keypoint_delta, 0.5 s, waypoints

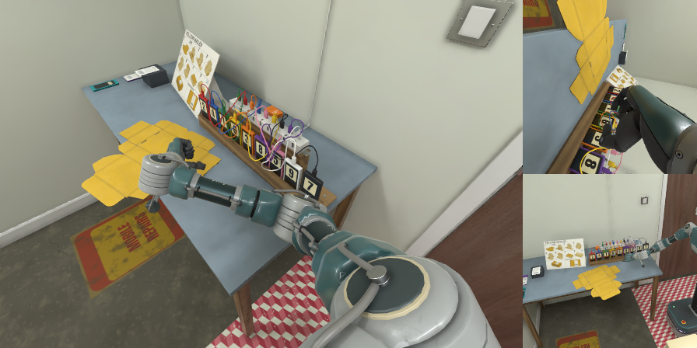R -193 496 533, 57 58 59, -72 0 69, 17, tips 17 24 107, 17 70 108, 6 44 74, -10 40 66, -21 39 59. Base. Head -41 46. Camera 1444, 0 72 69, 100 0 0

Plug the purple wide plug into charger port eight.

done
